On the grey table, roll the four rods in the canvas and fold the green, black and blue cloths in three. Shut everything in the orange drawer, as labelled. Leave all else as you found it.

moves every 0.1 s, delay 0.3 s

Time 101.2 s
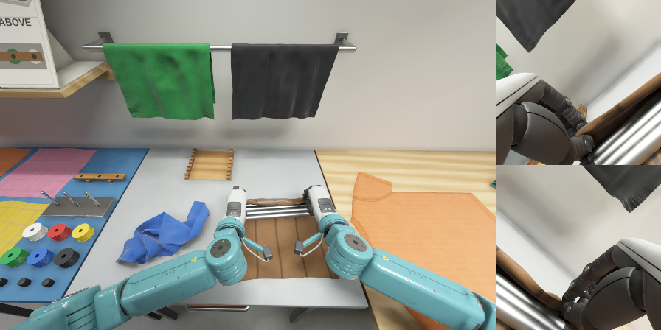C545 R546622333501582558501442582000t516540623i522551625m504550624e608593247 L494622331501582558498558418000t516457622i520443625m505443624e424605259 E500545

R499501495503500500500 L500501494503500500500
R499501495504500500500 L500501494504500500500
R500502495504500500500 L500501494504500500500
R500502495503500500500 L500501495503500499500
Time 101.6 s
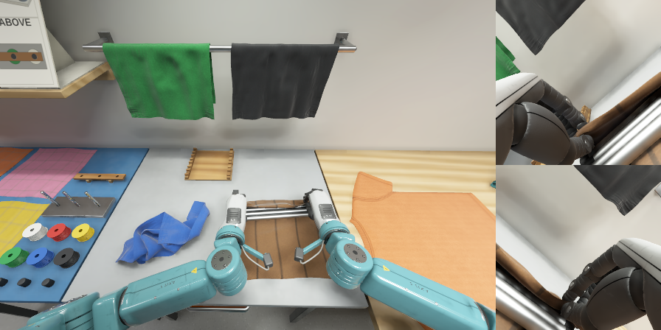C545 R546622331501579562501438579000t516540623i522551625m504550624e609594244 L494622328500578562499562422000t516457622i520443625m505443624e424606256 E500545

R500501496503500500500 L500501495503500499500
R500500497 L500501497502500500500
hold
L500500500
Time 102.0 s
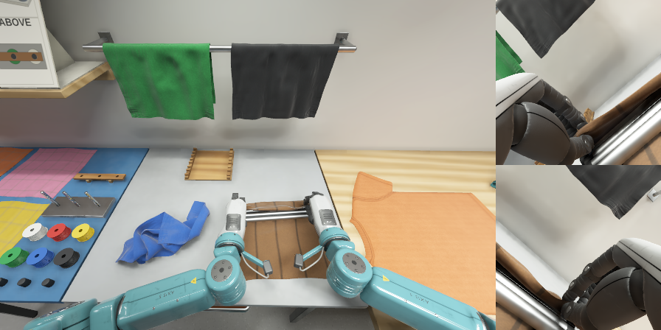C545 R546622329501575566501434575000t516540623i522551625m504550624e608594241 L494622326501575566500566425000t516457622i520443625m505443624e423607254 E500545

hold
L500500499
R500501498 L500501498
R500501496i499491497 L500501496i500509497
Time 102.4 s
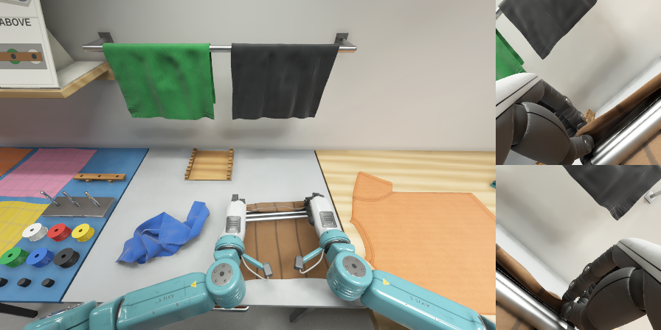C545 R546622329501574567501433574000t516540623i522551625m504550624e609595241 L494622326501574567499567426000t516457622i520443625m505443624e423607254 E500545

R501500496t500507497i499496498m500502500 L500500496t500497499i500505498m500499500
R501500497t500497500i499506500m500509501 Lt500506501i500498500m500495501
R500500499t499491501i500512500m500513501 Lt499513503i500493501m500493502
R499499501t500489502i500512501m500512502 L500499500t499513502i500492501
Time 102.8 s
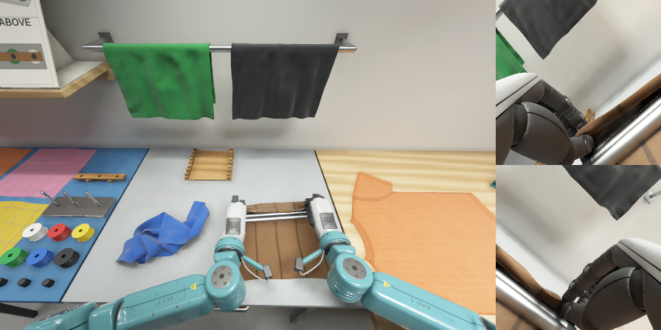C545 R546623328501574567501433574000t516540623i522551625m504550624e609595240 L494623324501574567499567426000t516457622i521443625m505443624e423607253 E500545

Rm500507501
R500500501t500493501 L500499501t500507501i500498500
R500500501 Lt500507502
Rt500494501 L500500501t500507502
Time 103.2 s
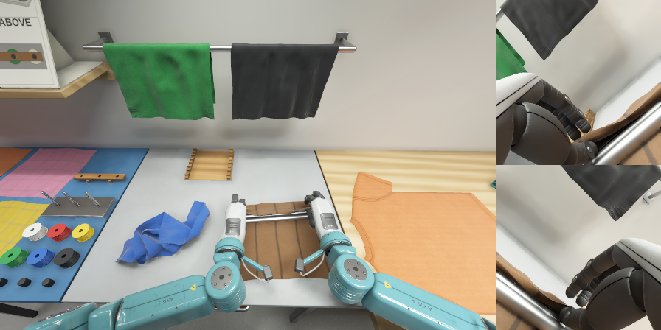C545 R546622328501574567501433574014t515533624i521563625m504563625e609595240 L494622324501574567499567426015t515466623i521437625m505436626e423607253 E500545

R500500499t500494501 L500501499
R500501496 L500501497t500506501
R500501494t501495501 L500502494t500506501e498500500
R500501492 L500502492t500506501
